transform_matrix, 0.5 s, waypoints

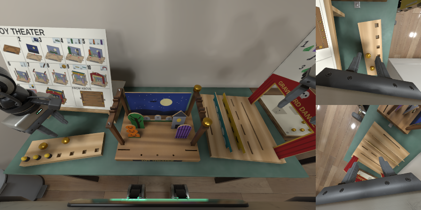R 289 -366 280, 0 0 -100, 71 70 0, 60. L 303 349 156, -1 -1 -100, -97 23 0, 41. Base. Head 0 52. Camera 115 0 527, 61 0 -79, 0 -100 0
right matrix: -0.704 0.711 -0.002 0.289 0.711 0.704 0.004 -0.366 0.004 0.002 -1.000 0.280; gripper: 0.060
left matrix: -0.227 -0.974 -0.007 0.303 -0.974 0.227 -0.011 0.349 0.012 0.004 -1.000 0.156; gripper: 0.041
base: 0.000 0.000 0.000
head: 0.001 0.909

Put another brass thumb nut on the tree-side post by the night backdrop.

right matrix: -0.704 0.710 -0.002 0.289 0.710 0.704 0.004 -0.366 0.004 0.001 -1.000 0.280
left matrix: -0.095 -0.996 -0.003 0.304 -0.996 0.095 -0.004 0.402 0.005 0.002 -1.000 0.075
head: 0.001 0.908
